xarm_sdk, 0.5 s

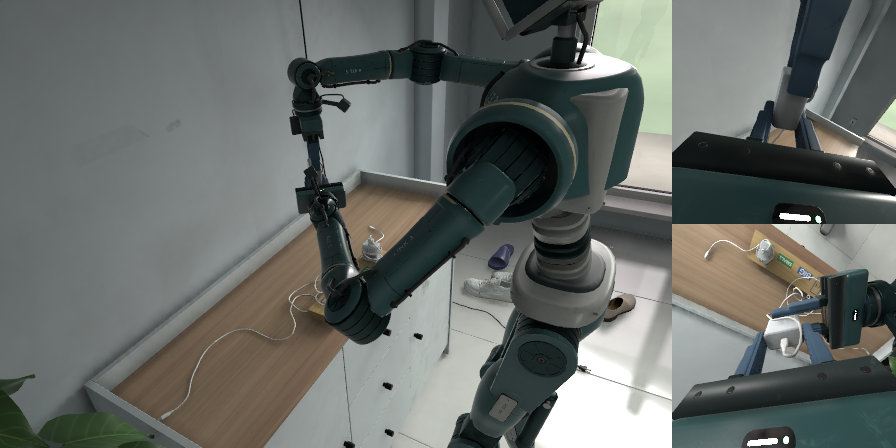R 545 28 362, 0 -1 -100, -67 74 -1, 50. L 550 26 309, 66 -75 1, -75 -66 0, 28. Base. Camera -104 895 809, 49 -71 -50, -84 -53 -8
right.set_servo_cartesian([545.4, 27.6, 362.5, -179.4, -0.5, -138.0])
right.set_gripper_position(387)
left.set_servo_cartesian([550.3, 25.8, 308.6, -11.5, -89.3, 143.1])
left.set_gripper_position(219)
base.move(0.0, 0.0, 0.0)

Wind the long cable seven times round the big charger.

right.set_servo_cartesian([544.6, 27.2, 363.4, -179.3, 0.0, -167.0])
right.set_gripper_position(665)
left.set_servo_cartesian([551.2, 28.5, 309.6, 31.1, -89.2, 100.3])
left.set_gripper_position(0)
